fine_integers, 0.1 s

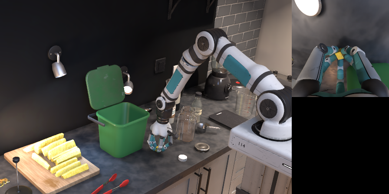R 12 -563 27, 0 -7 -100, 52 -85 6, 26, tips 0 -23 147, 16 -5 147, 12 17 146, -12 16 147, -18 -5 147. Camera 1300 530 1041, -67 -62 -41, -70 71 7
1207,-56287,2717,29639,8259,-348,2617,0,-2265,14688,1575,-467,14749,1199,1658,14612,-1179,1634,14708,-1759,-525,14723

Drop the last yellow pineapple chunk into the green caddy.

509,-55258,6027,29720,8003,-344,895,0,-1665,14388,675,-267,14249,699,1058,14312,-579,834,14208,-959,-325,14223
